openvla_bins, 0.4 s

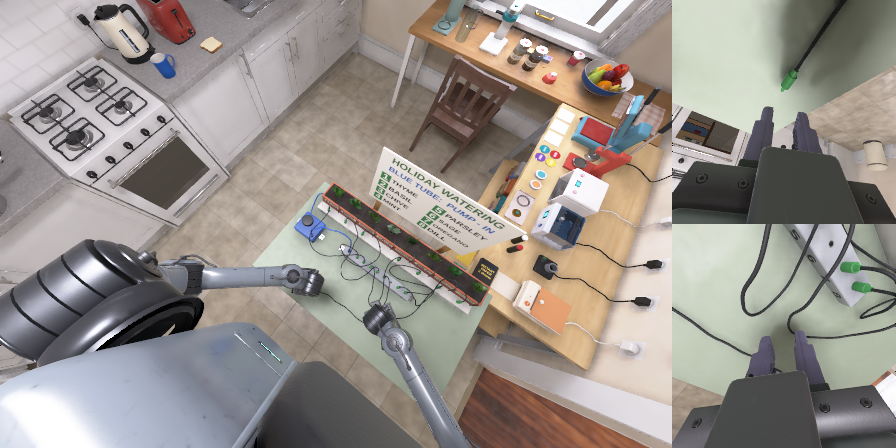R 173 332 854, 25 24 94, 91 -39 -14, 25. L -167 228 917, -43 16 89, -19 95 -26, 25. Base. Camera 1891, 0 -31 -95

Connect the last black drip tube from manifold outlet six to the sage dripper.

163 175 125 83 134 94 69 131 131 135 131 115 153 69 128 128 128
